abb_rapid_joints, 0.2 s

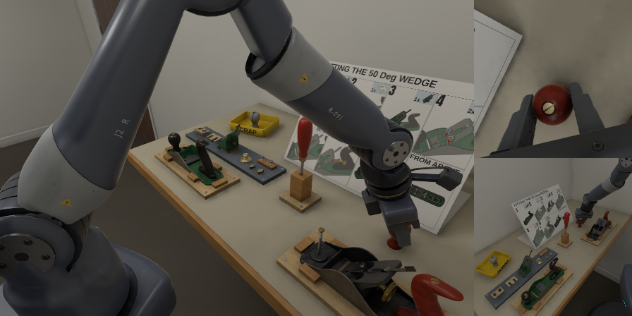R joints 54 47 83 0 27 -160, 396 -459 41, 23 -31 -92, -95 -29 -13, 38. Torso joints 524. Base. Camera -90 -360 464, 77 37 -51, 40 -92 -7
MoveAbsJ [53.8,47.1,83.5,0.1,26.6,-159.7], vmax, fine, tool0;
g_MoveTo 37.5;
Set_torso [523.6];
Set_base [0.0,0.0,0.0];

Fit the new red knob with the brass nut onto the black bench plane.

MoveAbsJ [53.8,45.8,83.5,0.0,28.0,-159.6], vmax, fine, tool0;
g_MoveTo 27.6;
